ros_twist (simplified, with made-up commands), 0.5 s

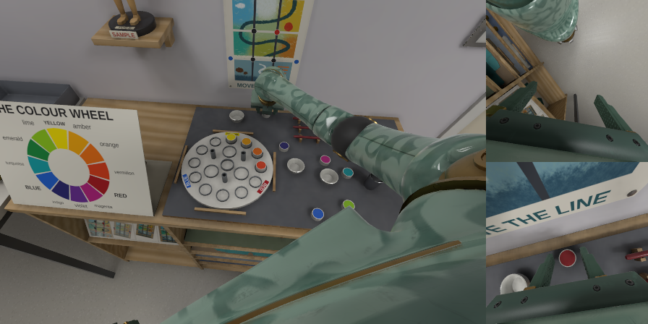R 611 -431 857, 37 -28 -89, -61 -79 -1, 50. L 223 275 705, 10 -2 -99, -16 99 -4, 110. Base. Head -30 55. Camera 108 -36 1427, 50 -29 -82, -50 -87 0

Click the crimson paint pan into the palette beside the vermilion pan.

right_twist: {linear: {x: 0.001, y: 0.001, z: -0.002}, angular: {x: 0.00, y: 0.00, z: 0.00}}
right_gripper: {position: 0.014}
left_twist: {linear: {x: 0.000, y: 0.000, z: 0.000}, angular: {x: 0.00, y: 0.00, z: 0.00}}
left_gripper: {position: 0.110}
cmd_vel: {linear: {x: 0.000, y: 0.000}, angular: {z: 0.000}}
head: {pan: 0.00, tilt: 0.00}
